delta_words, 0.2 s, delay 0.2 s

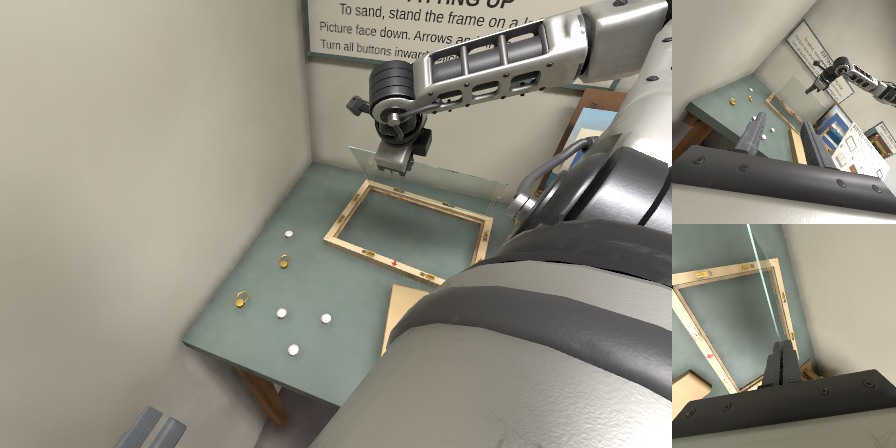R 137 339 492, 30 83 47, 38 -55 74, 1. L -191 387 71, 37 0 93, 78 -55 -31, 49. Base. Head -47 46. Camera 538, 0 72 70, 100 0 0

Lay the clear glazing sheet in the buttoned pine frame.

R right 1 down 16 away 6 ccw 1 close 1 L right 0 B500500500
